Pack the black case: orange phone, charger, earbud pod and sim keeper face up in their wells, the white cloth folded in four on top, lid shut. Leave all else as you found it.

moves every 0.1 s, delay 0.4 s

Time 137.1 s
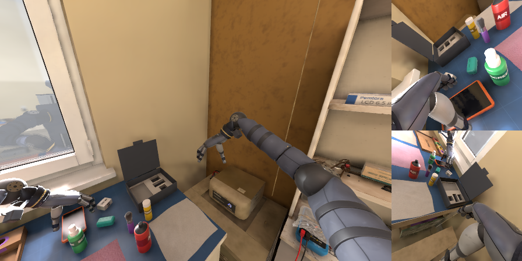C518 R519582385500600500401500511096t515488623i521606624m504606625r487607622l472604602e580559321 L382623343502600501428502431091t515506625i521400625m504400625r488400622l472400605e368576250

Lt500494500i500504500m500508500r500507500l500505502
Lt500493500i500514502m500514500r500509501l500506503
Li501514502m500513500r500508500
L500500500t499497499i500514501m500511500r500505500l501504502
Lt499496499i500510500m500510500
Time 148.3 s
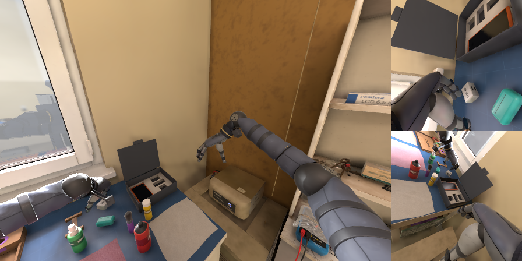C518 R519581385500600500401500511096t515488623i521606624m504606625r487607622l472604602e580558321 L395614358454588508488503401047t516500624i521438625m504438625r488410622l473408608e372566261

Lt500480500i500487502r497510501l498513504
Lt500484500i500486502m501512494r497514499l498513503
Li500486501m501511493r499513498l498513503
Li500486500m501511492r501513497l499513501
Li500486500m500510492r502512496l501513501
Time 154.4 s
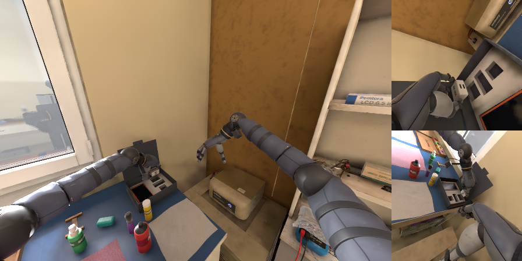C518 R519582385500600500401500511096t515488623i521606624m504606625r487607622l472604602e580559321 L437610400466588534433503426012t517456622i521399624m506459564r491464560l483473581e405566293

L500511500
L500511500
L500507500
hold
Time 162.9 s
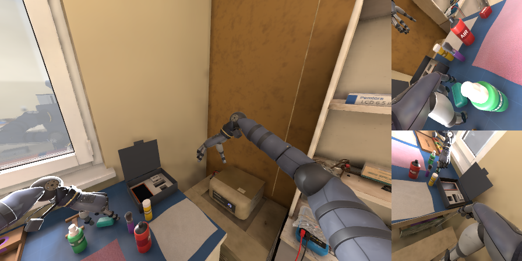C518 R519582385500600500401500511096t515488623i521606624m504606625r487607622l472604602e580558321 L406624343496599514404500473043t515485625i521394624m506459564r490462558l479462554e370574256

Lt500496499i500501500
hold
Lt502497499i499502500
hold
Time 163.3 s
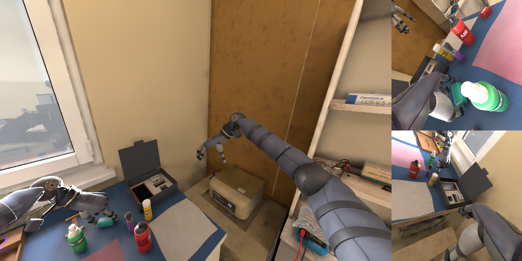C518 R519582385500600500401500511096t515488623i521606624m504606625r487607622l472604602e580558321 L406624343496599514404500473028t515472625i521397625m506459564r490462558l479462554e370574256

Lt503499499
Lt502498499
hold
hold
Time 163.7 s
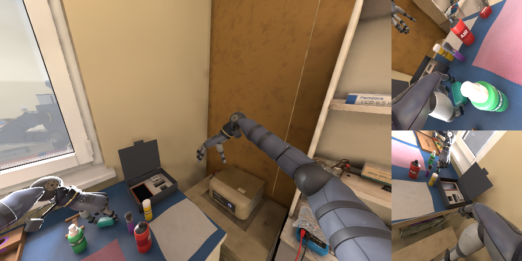C518 R519582385500600500401500511096t515488623i521606624m504606625r487607622l472604602e580558321 L406624343496599514404500473027t516470624i521397624m506459564r490462558l479462554e370574256

L500487500500498500500
L501473500500494500500
L503465502500492500500
L506464507500491500500
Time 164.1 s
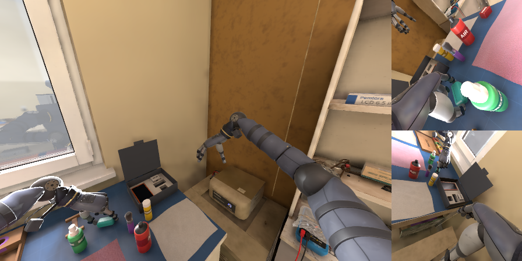C518 R519582385500600500401500511096t515488623i521606624m504606625r487607622l472604602e580558321 L406624343496599514404500473027t518470624i521397624m506459564r490462558l479462554e370574256

L512470515500490500500
L519479523500489500500e509487520
L526490533500489500500
L532497540500490500500
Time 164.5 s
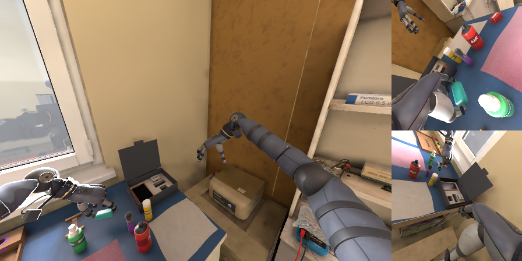C518 R519582385500600500401500511096t515488623i521606624m504606625r487607622l472604602e580559321 L407613344495599513406500465027t518470624i521397624m506459564r490462558l479462554e370570255

L535502542500490500500
L535503543501490500500
L535503544501491501500
L535503544501491501500e540495538
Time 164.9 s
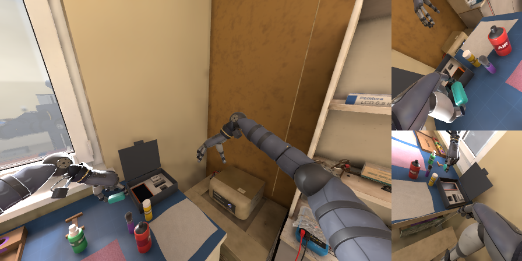C518 R519582385500600500401500511096t515488623i521606624m504606625r487607622l472604602e580559321 L418605358492599512414500449027t518470624i521397624m506459564r490462558l479462554e376566268

L536503544501490500500e544494536
L534503542501490500500e547497532
L528503535501492501500e544496526
L520502525501495501500
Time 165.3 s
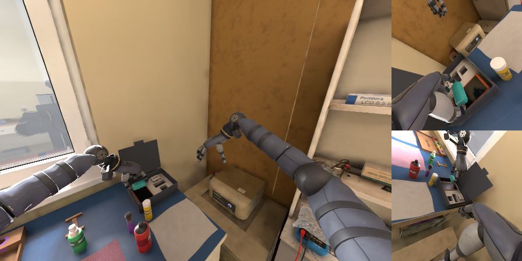C518 R519582385500600500401500511096t515488623i521606624m504606625r487607622l472604602e581559321 L431606374491599511421499438027t518470624i521397624m506459564r490462558l479462554e387565280

L510501513501497500500
L503500504
hold
hold
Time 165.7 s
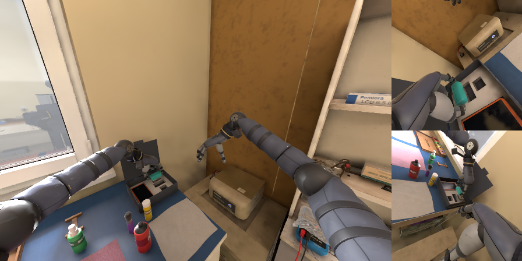C518 R519582385500600500401500511096t515488623i521606624m504606625r487607622l472604602e580558321 L444607391489599509430499429027t518470624i521397624m506459564r490462558l479462554e407563294

L501509499502501502500
L503518499503502504500
L502520499502501503500
L501516499501500502500
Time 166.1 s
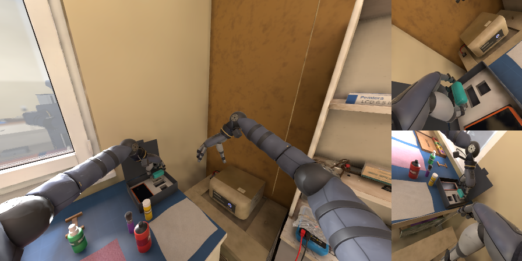C518 R519581385500600500401500511096t515488623i521606624m504606625r487607622l472604602e580558321 L446607393489599510431499427027t518470624i521397624m506459564r490462558l479462554e412562297

L501513499501500501500
L501512499
L500511500
L499509500
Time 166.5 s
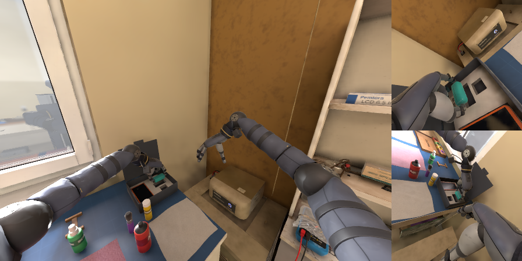C518 R519582385500600500401500511096t515488623i521606624m504606625r487607622l472604602e580558321 L447615393484598513430498428027t518470624i521397624m506459564r490462558l479462554e411566296

L500506500
hold
hold
Lt498497499
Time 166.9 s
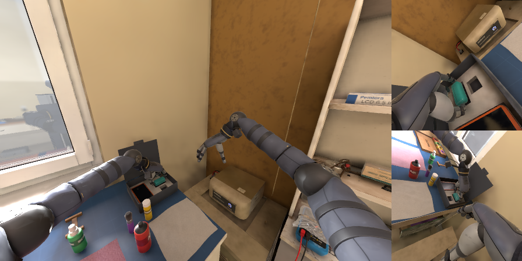C518 R519582385500600500401500511096t515488623i521606624m504606625r487607622l472604602e580558321 L447619393484598513430499428027t518470624i521397624m506459564r490462558l479462554e411568296

Lt495515500i500494498m500501505
Lt495519500i500492497m500500507
Lt497519500i500494498m500499507
Lt500505500i500502501m500499507
Lt502497501i500506503m500500506
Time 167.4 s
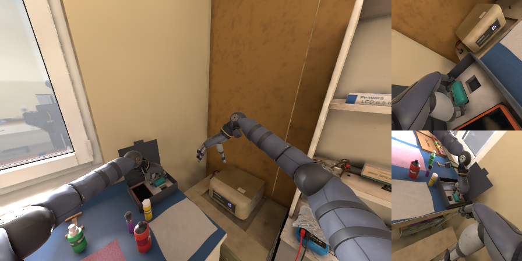C518 R519582385500600500401500511096t515488623i521606624m504606625r487607622l472604602e580558321 L447620393484598513430499428027t517470624i521397624m506459564r490462558l479462554e411569296

Lt502494500m500501504
Lm500502503
Li501499500m500502504
Li501497499
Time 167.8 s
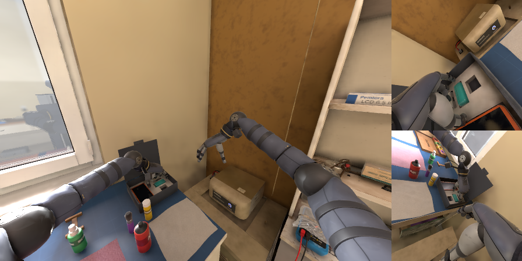C518 R519582385500600500401500511096t515488623i521606624m504606625r487607622l472604602e580558321 L447620393484598513430499428049t513489624i521391622m506459573r490462558l479462554e411569296

Lm500501504
Lm500501504
Li500497499m500501504
Lm500501504
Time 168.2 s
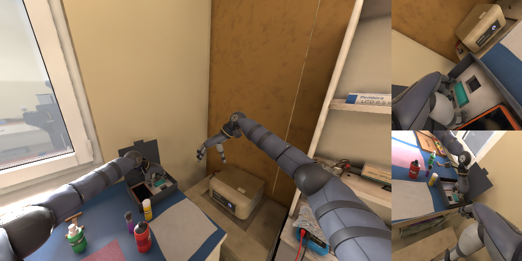C518 R519582385500600500401500511096t515488623i521606624m504606625r487607622l472604602e580558321 L447620393484598513430499428040t515483624i521395624m506462579r490462558l479462554e411569296

L500498499500501500500m500501503
L500486500500503500500m500501504
L500471499499504499500m500501504
L501458495498506499500m500501504
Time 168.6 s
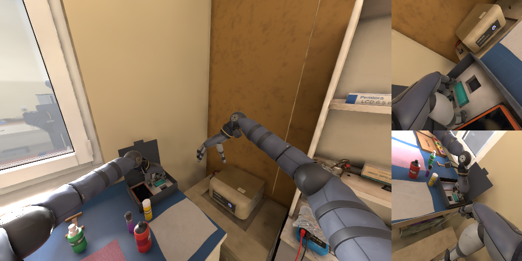C518 R519582385500600500401500511096t515488623i521606624m504606625r487607622l472604602e580558321 L447620393484598513430499428039t515483624i521396625m506463583r490462558l479462554e411569296

Re500500500 L502452488498507498500m500501504e494476498
L506460474498507498500m500501504e479479491
L510472459498506499500m500500504
L511486450498504499500m500500504
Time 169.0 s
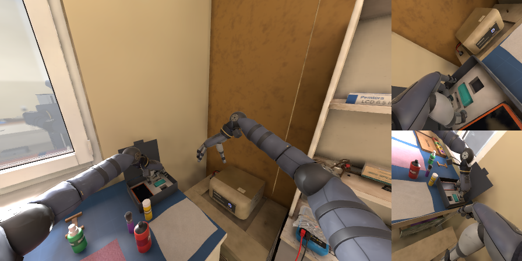C518 R519582385500600500401500511096t515488623i521606624m504606625r487607622l472604602e580558321 L447614392485598513428499431040t515483624i521393624m506464589r490462558l479462554e411567296

L512493447499503499500m500500504
L514497446498503499500e468496475
L514497446498503499500e473494477
L514497446e477496479
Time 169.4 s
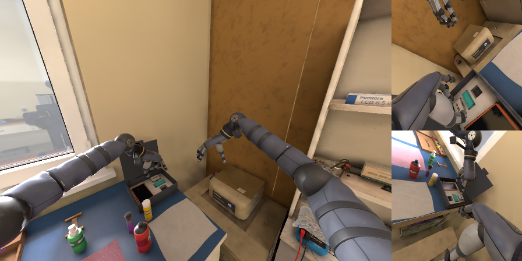C518 R519582385500600500401500511096t515488623i521606624m504606625r487607622l472604602e580559321 L450598382488599512421498439039t515483624i521393624m506465594r490462558l479462554e402559292

L514497446499502499500e480497480
L514498446498503499500e483495481
L514497446498503500500
L514497446498503500500
